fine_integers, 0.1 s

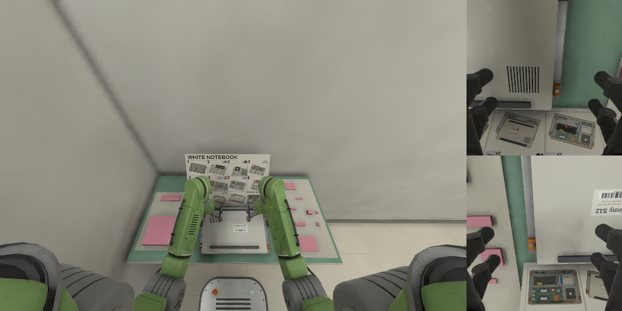R 403 -136 86, 0 0 -100, 0 100 0, 111, tips 18 -63 147, 18 64 146, -18 64 146, -18 -63 147. L 402 127 85, 0 0 -100, 0 100 0, 111, tips 18 63 146, 18 -64 146, -18 -64 146, -18 63 147. Base. Camera 113 0 825, 68 0 -74, 0 -100 0
40315,-13558,8593,-33,31393,60,11122,1833,-6296,14661,1842,6426,14631,-1842,6402,14642,-1842,-6257,14660,40159,12710,8513,-14,-31404,68,11124,1838,6298,14648,1842,-6426,14602,-1842,-6436,14607,-1842,6274,14695,0,0,0

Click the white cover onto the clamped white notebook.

40819,-14159,9037,-19,31375,-12,10994,1832,-6292,14661,1842,6297,14658,-1842,6295,14672,-1842,-6326,14621,40658,13317,8957,-18,-31428,8,11062,1838,6248,14667,1842,-6315,14627,-1842,-6307,14636,-1842,6312,14687,-3,0,1
